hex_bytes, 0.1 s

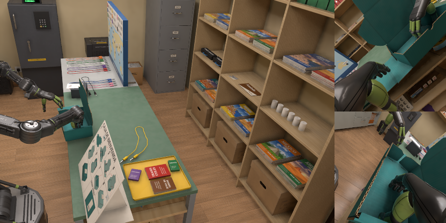R -489 1033 1392, 0 100 1, -35 -1 94, 68, tips 17 3 124, 21 87 125, 4 86 125, -12 88 121, -27 90 109. L -693 1006 1590, 19 98 4, -96 20 -19, 96, tips 15 10 124, 21 -103 125, 4 -104 126, -12 -101 122, -27 -98 105. Base. Camera 1899, 4 52 85, 100 -7 0

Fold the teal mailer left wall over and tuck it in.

8058027FD80080080053E80080080080080080080080080080080080080080080081B8838438CD7F87E40008008008008008008008008008007FF7CB802800800800800800800
